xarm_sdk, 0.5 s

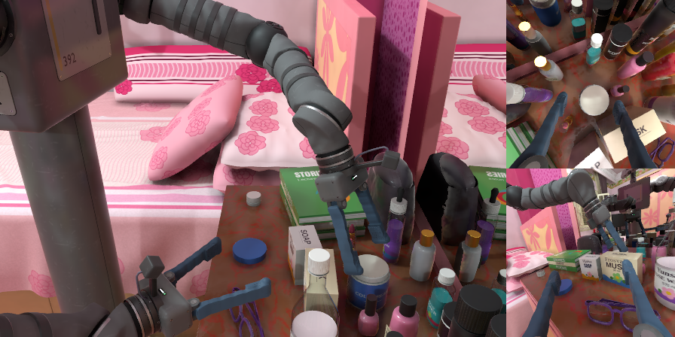R 410 -147 100, 64 76 0, 76 -64 1, 124. L 623 -57 96, 38 -19 -91, -44 -90 0, 94. Camera 566 -723 598, -19 87 -46, 98 21 -1
right.set_servo_cartesian([410.1, -146.6, 100.1, 87.0, -89.7, 142.8])
right.set_gripper_position(850)
left.set_servo_cartesian([623.0, -57.1, 95.7, 179.9, -25.1, -26.2])
left.set_gripper_position(644)

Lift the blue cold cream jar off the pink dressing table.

right.set_servo_cartesian([410.1, -146.7, 100.1, 85.3, -89.7, 144.5])
left.set_servo_cartesian([629.8, -71.4, 57.5, 180.1, -23.6, -21.2])
left.set_gripper_position(603)
